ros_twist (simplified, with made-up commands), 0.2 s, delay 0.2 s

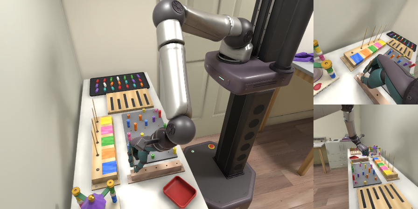R 568 278 59, 32 14 -94, 39 -92 0, 3, tips 15 34 124, 16 59 125, 6 44 74, -10 40 66, -22 39 59. Base. Camera 614 699 611, -23 -78 -59, -96 29 -1

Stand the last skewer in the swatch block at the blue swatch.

twist: {linear: {x: 0.000, y: 0.000, z: 0.000}, angular: {x: 0.00, y: 0.00, z: 0.00}}
gripper: {position: 0.000}
thumb: {thumb_x: 0.000, thumb_y: 0.010, thumb_z: 0.000}
index: {index_x: 0.003, index_y: -0.012, index_z: 0.000}
middle: {middle_x: 0.000, middle_y: 0.000, middle_z: 0.000}
ring: {ring_x: 0.000, ring_y: 0.000, ring_z: 0.000}
little: {little_x: 0.000, little_y: 0.000, little_z: 0.000}
cmd_vel: {linear: {x: 0.000, y: 0.000}, angular: {z: 0.00}}
